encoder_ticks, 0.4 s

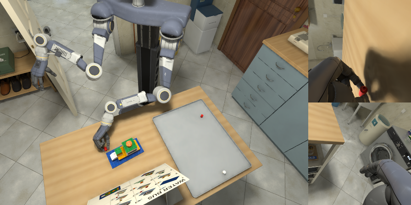R joints -8 64 64 103 -28 -108 -67, 471 -401 1041, 0 0 -100, 100 0 0, 96, tips 15 -12 123, 21 106 124, 4 106 125, -13 107 122, -28 104 102. L joints 6 46 -62 63 -10 -57 6, 662 54 878, 46 55 -70, -77 64 0, 4, tips 15 -33 124, 16 -60 125, 7 -44 68, -10 -41 61, -22 -40 55. Torso joints 619. Base. Camera 912 404 1845, -55 -18 -82, -36 93 4
1955,2776,2781,3220,1727,815,1286,96,15,-12,123,21,106,124,4,106,125,-13,107,122,-28,104,102,2114,2570,1338,2769,1932,1396,2121,4,15,-33,124,16,-60,125,7,-44,68,-10,-41,61,-22,-40,55,619,0,0,2048

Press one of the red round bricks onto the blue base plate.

1955,2776,2781,3220,1727,815,1286,96,15,-12,123,21,106,124,4,106,125,-13,107,122,-28,104,102,2113,2602,1360,2799,2000,1333,2117,0,16,-38,123,16,-56,124,6,-44,69,-10,-41,62,-21,-40,55,619,0,0,2048
